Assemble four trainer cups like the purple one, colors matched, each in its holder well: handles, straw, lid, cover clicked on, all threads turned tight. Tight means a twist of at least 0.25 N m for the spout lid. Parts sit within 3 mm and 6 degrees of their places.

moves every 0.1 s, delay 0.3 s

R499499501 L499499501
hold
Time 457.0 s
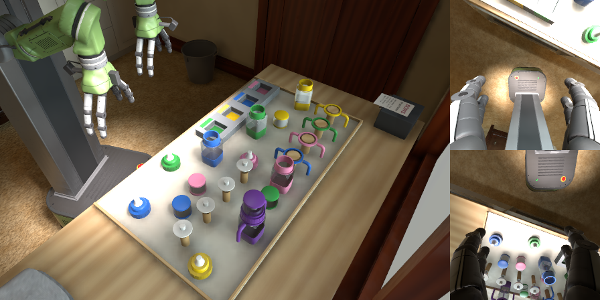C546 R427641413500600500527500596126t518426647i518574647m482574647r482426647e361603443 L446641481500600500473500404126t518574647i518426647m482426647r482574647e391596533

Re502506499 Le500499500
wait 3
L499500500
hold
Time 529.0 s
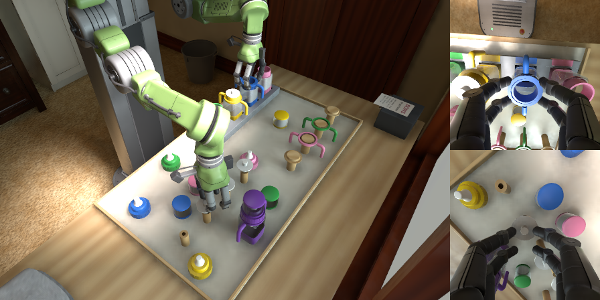C546 R494672366500600500462500593026t518479647i518521647m482521646r482479646e443615424 L523665486500600500559500581042t519529646i518471646m482471646r482530646e470618540

hold
hold
hold
hold
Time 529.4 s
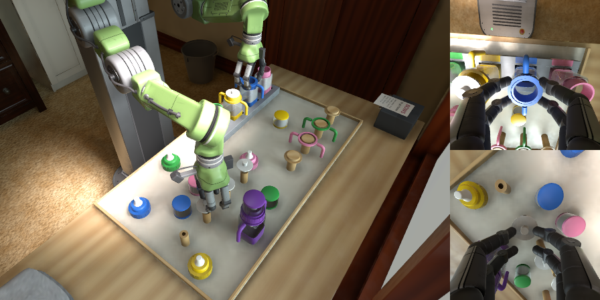C546 R494672366500600500462500593026t518479647i518521647m482521646r482479646e443615424 L523665486500600500559500581042t519529646i518471646m482471646r482530646e470618540

hold
hold
hold
hold
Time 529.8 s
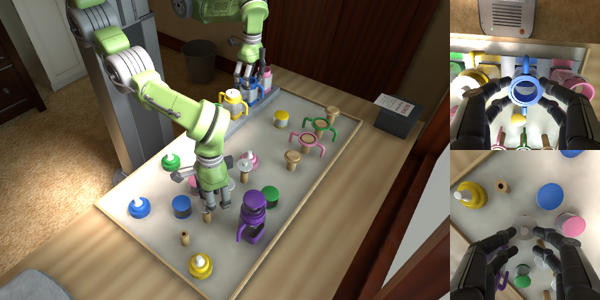C546 R494672366500600500462500593026t518479647i518521647m482521646r482479646e443615424 L523665486500600500559500581042t519529646i518471646m482471646r482530646e470618540

hold
L499502501
L499505501
L500504501
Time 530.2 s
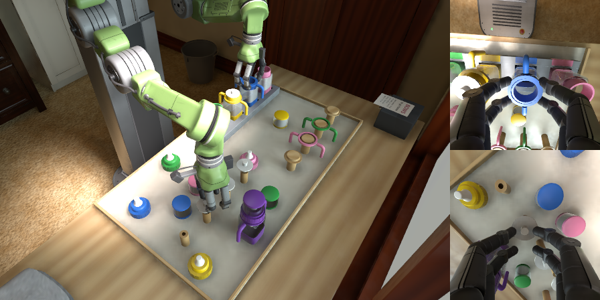C546 R494672366500600500462500593026t518479647i518521647m482521646r482479646e443615424 L523665486500600500559500581042t519529646i518471646m482471646r482530646e470618540

L500503501
hold
hold
hold
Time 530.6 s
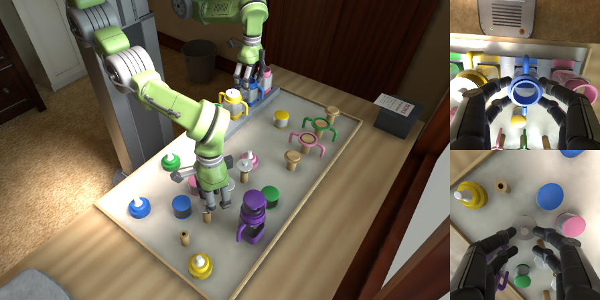C546 R494672366500600500462500593026t518479647i518521647m482521646r482479646e443615424 L523667486500600500559500581042t519529646i518471646m482471646r482530646e470619540

Rt500505500i500495500m500496500r500504500 Lt500494498i500509498m500509498r500491498
Lt499500500i500501500m500501500r500499500
Rt500505500i500495500m500496500r500504500 Lt500501500i500499500m500499500r500501500
Rt500505500i500495500m500496500r500504500 Lt500501500i500499500m500499500r500501500
Rt500505500i500495500m500496500r500504500 Lt500502500i500498500m500498500r500502500
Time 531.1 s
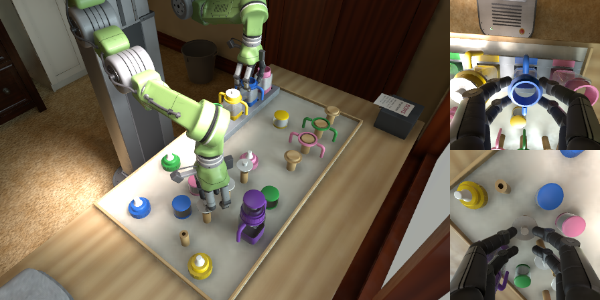C546 R494672366500600500462500593021t518481647i518519647m482519646r482481646e443615424 L523667486500600500559500581043t519530646i518470646m482471646r482530646e470619540

Rt500505500i500495500m500496500r500504500 Lt500502500i500498500m500498500r500502500
Rt500500499i500499500m500496501r500504501 Lt500506500i500494500m500494500r500506500
Rt500500499i500500499m500496500r500504500 Lt500505500
Rm500495500r500505500 Lr500503500
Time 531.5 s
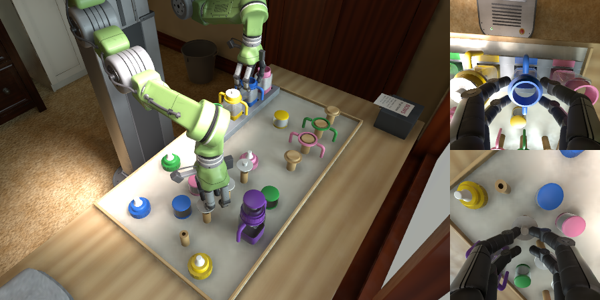C546 R494672366500600500462500593011t518487647i518514647m482514646r482486646e443615424 L523667486500600500559500581048t519532646i518468646m482468646r482533646e470619540

Rm500494500r500505500
Rm500495500r500505500
Ri500498499m500498499r500502499
Rt500505499i500493498m500494497r500506497
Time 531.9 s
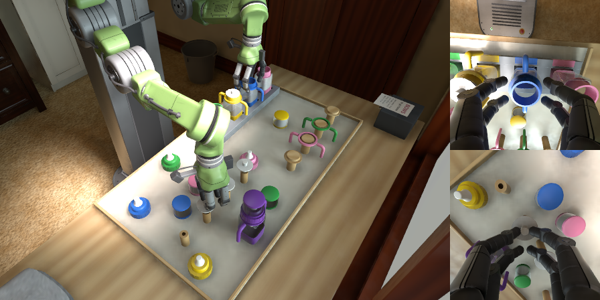C546 R494672366500600500462500593012t518486646i518514647m482509647r482491647e443615424 L523667486500600500559500581058t519537646i518463646m482463646r482537646e470619540

Rt500508497i500488496m500490495r500510495
Rt500509496i500487495m500488494r500512494
Rt500509496i500487495m500488494r500512494
hold
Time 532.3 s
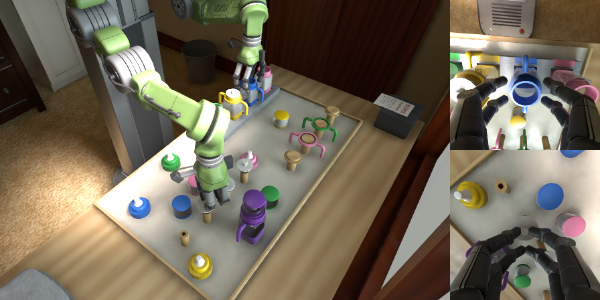C546 R494672366500600500462500593010t518487646i518513646m482506646r482494646e443615424 L523667486500600500559500581059t519538646i518463646m482463646r482537646e470619540

hold
R499497501e500497500 L499497501e500500500
R499490501e500491500 L499491501e500495500
R499482501e501486500 L500483500e501488499
R499482501e501485499 L500481500e501485499
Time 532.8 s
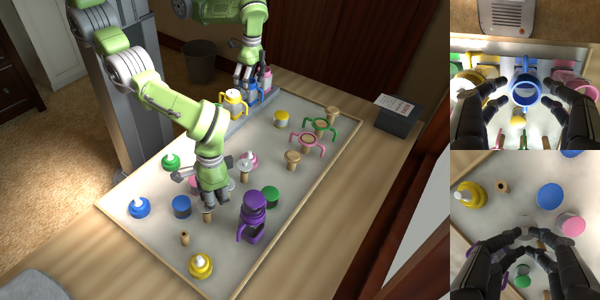C546 R494672366500600500462500593009t518488646i518513646m482506646r482494646e443615424 L523667486500600500559500581059t519538646i518463646m482463646r482537646e470619540

R500485501e501485500 L499485501e500486500
R500485501e501485500 L499486501e499486500
R500484500e501485500 L500485501e500485500
R499485500e501486499 L500485501e500485500
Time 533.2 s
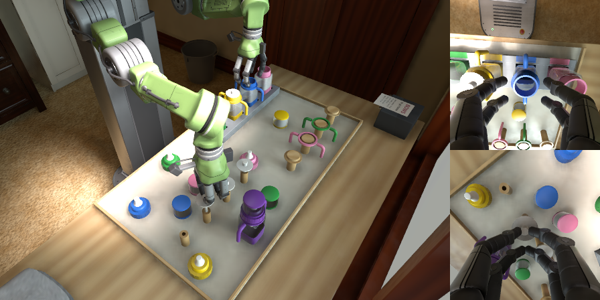C546 R493665366500600500462500593009t518488646i518513646m482506646r482494646e443610424 L523660486500600500559500581059t519538646i518463646m482463646r482537646e470615540

R499486501e501486500 L499486501e500486500
R499489501e500487500 L499489501e499488501
Re500491500 Le499493500
hold
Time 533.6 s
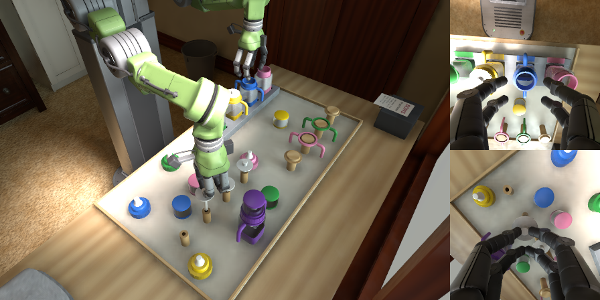C546 R494658366500600500463500593009t518488646i518513646m482506646r482494646e443602424 L523653486500600500559500581059t519538646i518463646m482463646r482537646e470607540

hold
hold
hold
R501492508 L508499494t499502500i500498500m500498500r500502500
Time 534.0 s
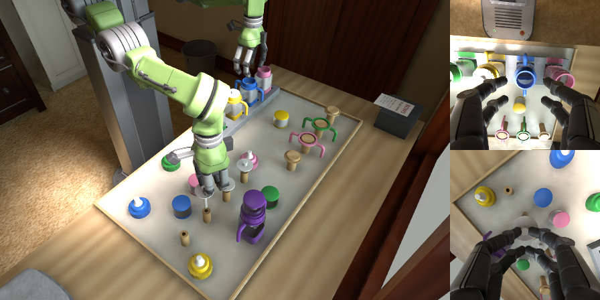C546 R494657366500600500463500593009t518488646i518513646m482506646r482494646e443599424 L523652486500600500559500581059t519538646i518463646m482463646r482537646e470605540

R503486516 L518499488
R507484527 L530499488
R510485537 L539500494499501500500
R512485544 L542500508r500500501
R513485548 L540499522
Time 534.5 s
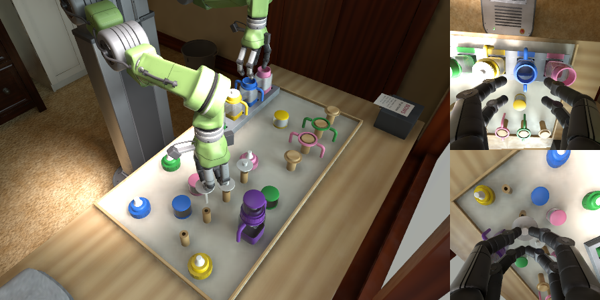C546 R494654369501600500463500593009t518488646i518513646m482506646r482494646e442599426 L527652484500600500559500581061t518539646i518462646m482462646r482538646e473605536

R513486550 L534498534
R512488550 L527499542
R512489550 L522500547500501499500
R512490549 L519500548
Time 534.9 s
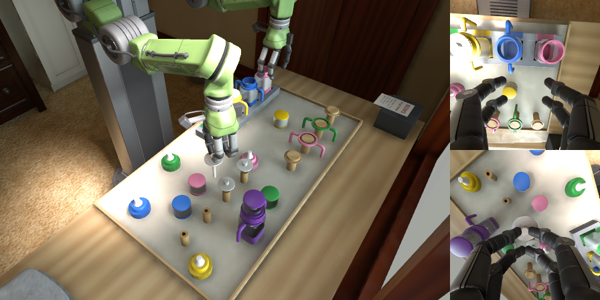C546 R500648387501600499463501593009t518488646i518513646m482506646r482494646e440600436 L545652486499600500559501580062t518539646i518461646m482461646r482539647e483605529

R513491549 L516500548
R513493549 L513501549
R513494549 L510501550
R512495549 L507501550501501499500e501495506
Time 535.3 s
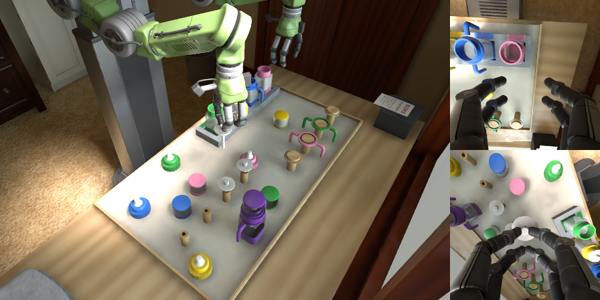C546 R505643409501600499463501593009t518488646i518513646m482506646r482494646e439600444 L556652505499600499560502580062t518539646i518461646m482461646r482539647e485604532

R512496549 L505501551e501495506
R512497549 L502501551e502497506
R512498549 L498502551e501499506
R513498549 L495502549501501500500e501499506
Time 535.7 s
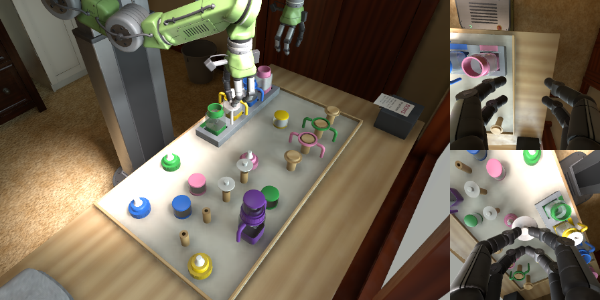C546 R513640433500600499463501593009t518488646i518513646m482506646r482494646e441600452 L562653530500600499561501579062t518539646i518461646m482461646r482539647e486602535

R512499549 L491502543e498498505
R512499549 L488502536
R512499549 L487501526
R511500547501501500500 L487501516
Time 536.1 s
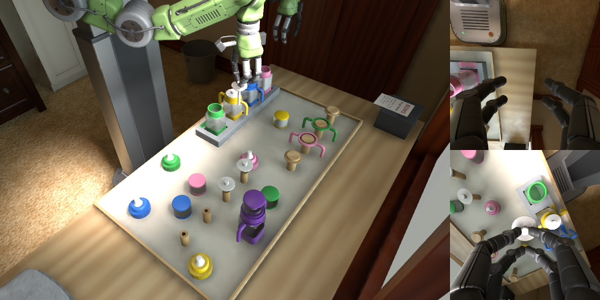C546 R519640455500600499463501593009t518488646i518513646m482506646r482494646e446600458 L561654552500600499562501579062t518539646i518461646m482461646r482539647e486601538

R510501542 L490500508
R509502536 L493500502
R507503528
R504503520 L498499499
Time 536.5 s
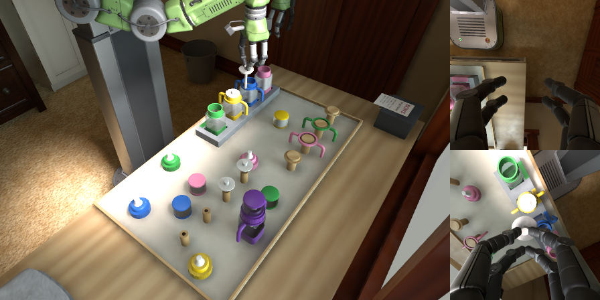C546 R524640474500600499463500593009t518488646i518513646m482506646r482494646e451600464 L557655562500600499562501579062t518539646i518461646m482461646r482539647e484601538

R502502512
R500501506
hold
hold
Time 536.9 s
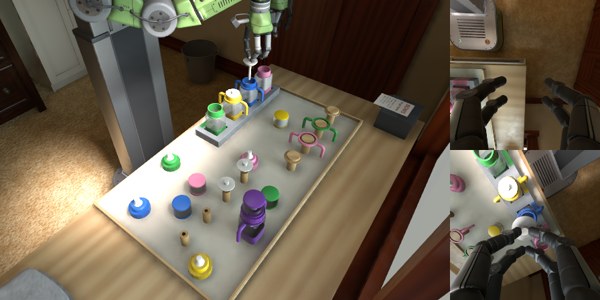C546 R528641488499600500463500593009t518488646i518513646m482506646r482494646e456600470 L555655562500600500562500579062t518539646i518461646m482461646r482539647e483601538

hold
hold
hold
R498500499 L498499500
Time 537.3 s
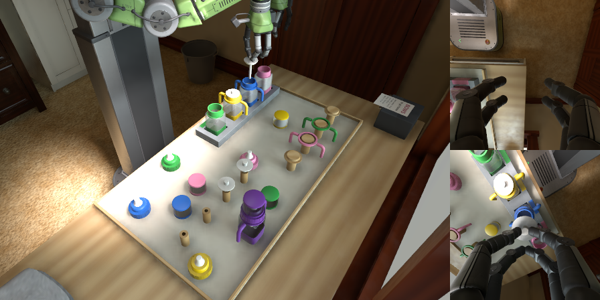C546 R528642489500600500463500593009t518488646i518513646m482506646r482494646e456600470 L555655562500600500562500579062t518539646i518461646m482461646r482539647e483601538

R498500498
hold
hold
hold
R498509500 L499489500
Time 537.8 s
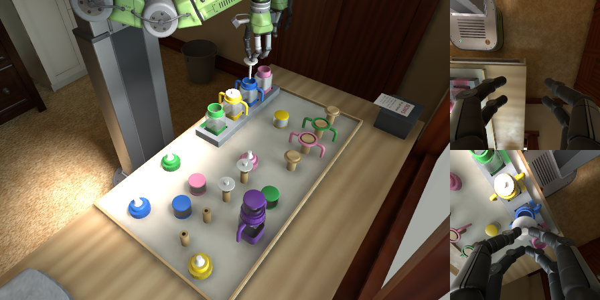C546 R528642488500600500463500593009t518488646i518513646m482506646r482494646e456600470 L555655562500600500562501579062t518539646i518461646m482461646r482539647e482601538

R498520500 L499480500
R499527500 L499479500
R499530500 L499482500
R499527500 L499487501
R498522499 L499493501
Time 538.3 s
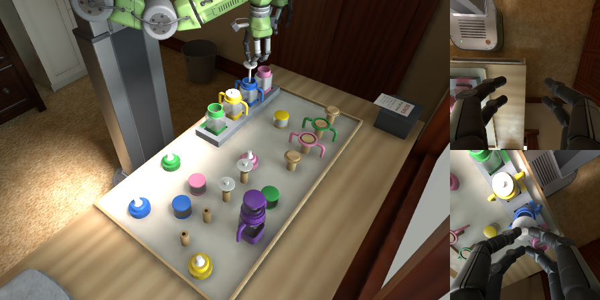C546 R528648488500600500463500593009t518488646i518513646m482506646r482494646e455604469 L555650562500600500562500579062t518539646i518461646m482461646r482539647e483599538

R498515500
R499509500
R499504500
R499502499
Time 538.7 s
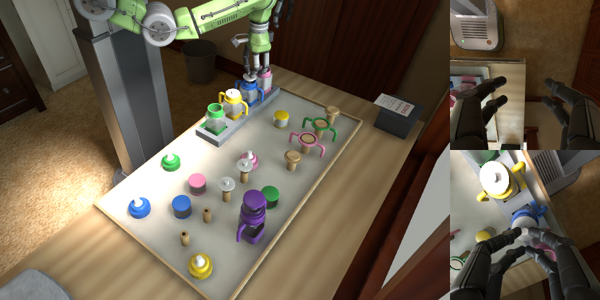C546 R528659488499600500463500593009t518488646i518513646m482506646r482494646e454607469 L555646562500600500562500579062t518539646i518461646m482461646r482539647e484597538

hold
hold
R498499500t500507497i500490496m500491496r500509496 L499499500
Rt500502499i500497499m500497499r500503499
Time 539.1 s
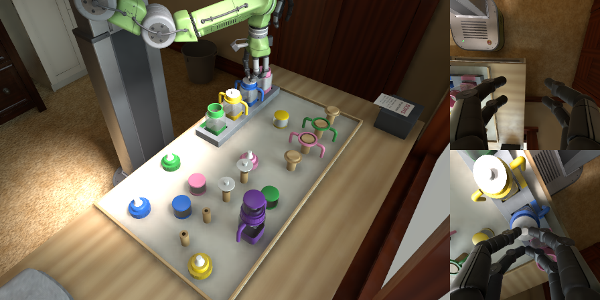C546 R528661488500600500463500593009t518488646i518513646m482506646r482494646e454608469 L555646562500600500562501579062t518539646i518461646m482461646r482539647e484597538

Rt500499500i500501500m500501500r500499500
Rt500499500i500501500m500501500r500499500
R499499500t500498500i500502500m500502500r500498500
Rt500498500i500502500m500502500r500498500
R499498500t500495500i500506500m500507500r500493500
R499497499t500489500i500511500m500515500r500485500
R503491492500503500500t500485500i500515500m500520500r500480500
R508484485500507500500t500483500i500518500m500521500r500479500
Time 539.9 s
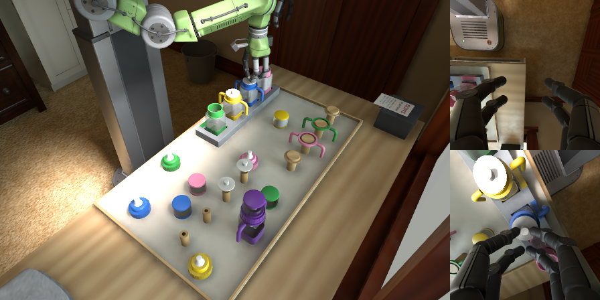C546 R528661488500600500463500593017t518484646i518517646m482510646r482490646e454608469 L556646562500600500562500579062t518539646i518461646m482461646r482539647e484597538

R514479477500512500500t500485500i500516500m500518500r500482500
R518477471499515500500t500492500i500509500
R521477467499516500500
R522481464500518500500
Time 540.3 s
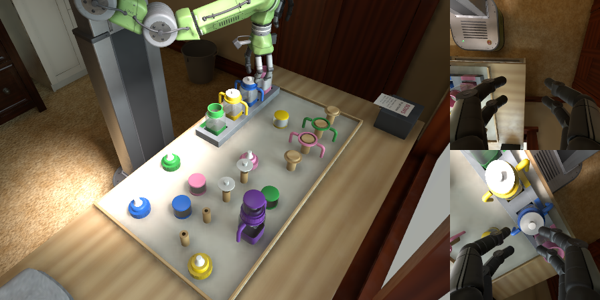C546 R531656484500600500470500596051t518466646i518533646m482531646r482469646e455606468 L555646563500600500562501579062t518539646i518461646m482461646r482539647e484597538

R522486463500518499500
R522489464500518499500
R522493464500518500500
R522495464499518500500
